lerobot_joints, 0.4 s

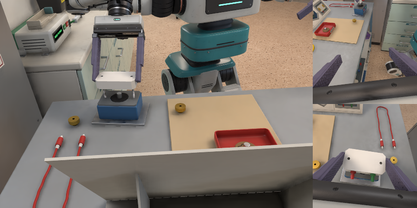R joints 72 104 -52 128 -105 78 52, 416 -502 121, 58 -28 -76, -43 -90 0, 106. L joints 74 48 -44 94 124 -87 141, 451 110 188, -9 -82 -56, -100 4 9, 128. Torso joints 238. Camera 1065 -589 449, -80 24 -55, 32 95 -6
{"right_j1.pos": 72.0, "right_j2.pos": 103.7, "right_j3.pos": -51.7, "right_j4.pos": 127.5, "right_j5.pos": -105.3, "right_j6.pos": 78.3, "right_j7.pos": 51.9, "right_grip.pos": 83, "left_j1.pos": 74.5, "left_j2.pos": 48.1, "left_j3.pos": -44.4, "left_j4.pos": 93.6, "left_j5.pos": 124.4, "left_j6.pos": -86.9, "left_j7.pos": 141.4, "left_grip.pos": 100, "t1.pos": 238.4}

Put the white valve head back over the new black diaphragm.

{"right_j1.pos": 71.5, "right_j2.pos": 104.5, "right_j3.pos": -52.8, "right_j4.pos": 128.0, "right_j5.pos": -106.0, "right_j6.pos": 76.7, "right_j7.pos": 52.2, "right_grip.pos": 75, "left_j1.pos": 74.5, "left_j2.pos": 48.1, "left_j3.pos": -44.4, "left_j4.pos": 93.6, "left_j5.pos": 124.5, "left_j6.pos": -86.9, "left_j7.pos": 141.4, "left_grip.pos": 100, "t1.pos": 238.4}
